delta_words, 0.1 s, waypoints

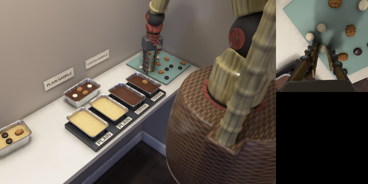R 109 763 1109, 0 100 0, 94 0 35, 23. Base. Camera 796, 4 64 77, 100 -7 0

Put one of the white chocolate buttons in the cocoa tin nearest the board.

R right 0 tipaway 0 close 5 B500500500
